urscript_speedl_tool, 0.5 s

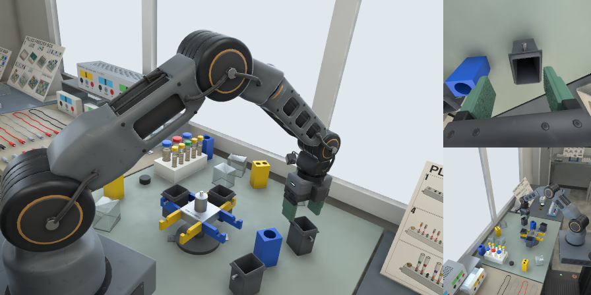R 244 470 660, -1 100 0, 90 1 43, 70. Base. Camera 591, 4 43 90, 100 -9 0

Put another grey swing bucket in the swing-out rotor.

speedl(in_tool([-0.023, 0.021, 0.005, 0.00, 0.00, 0.07]), a=5)
rq_move(64)
set_base([0.000, 0.000, 0.000])
